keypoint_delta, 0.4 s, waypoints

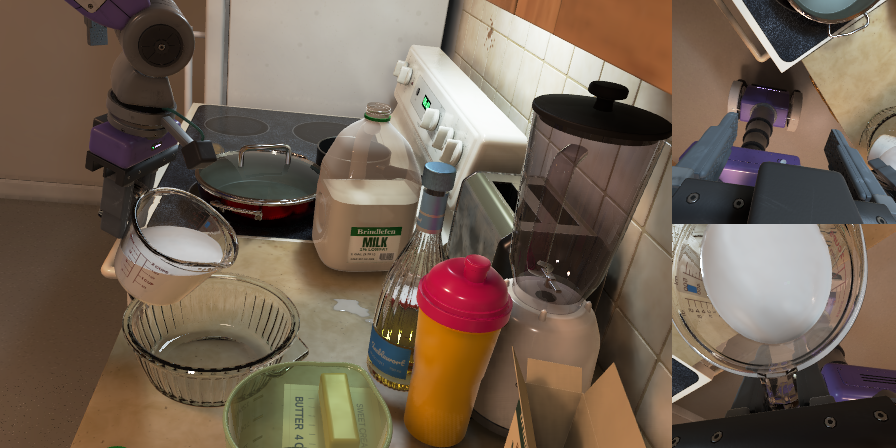R -209 344 661, -19 98 9, -37 1 -93, 25. L -295 205 931, 0 100 0, 74 0 -67, 94. Camera 1423, 5 44 90, 99 -11 0

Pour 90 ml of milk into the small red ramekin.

R513492495470495485489494531 L499500500
